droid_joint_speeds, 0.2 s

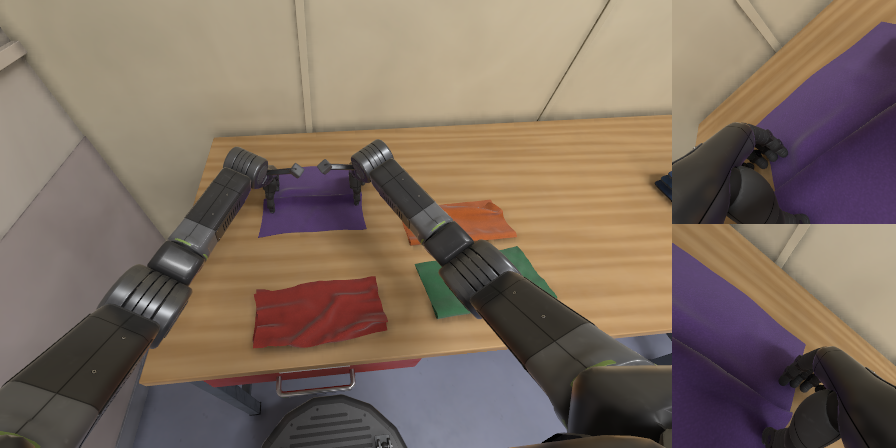R joints 52 8 -38 58 15 -65 32, 663 -123 816, 1 0 -100, 100 -5 1, 54, tips 15 16 125, 20 82 126, 4 88 125, -12 89 122, -28 91 109. L joints 53 7 -37 55 17 -62 25, 668 108 815, 1 0 -100, -100 5 -1, 70, tips 15 -6 125, 21 -88 126, 4 -92 125, -12 -89 122, -27 -88 110. Torso joints 303. Base. Head -6 49. Camera 84 -8 1389, 63 -7 -77, -10 -99 0

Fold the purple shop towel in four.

[-0.01, 0.01, 0.00, 0.05, 0.00, -0.03, 0.01, 0.18, 0.000, -0.134, -0.008, 0.004, 0.059, -0.002, 0.000, 0.030, 0.000, 0.000, 0.028, 0.000, 0.000, 0.023, -0.009, 0.00, 0.00, 0.00, 0.01, 0.00, 0.00, 0.00, 0.50, 0.000, -0.019, 0.001, 0.000, 0.013, 0.001, 0.000, 0.008, 0.002, 0.000, 0.009, 0.000, -0.002, 0.009, 0.003, 0.000, 0.000, 0.000, 0.00, 0.00, 0.00]
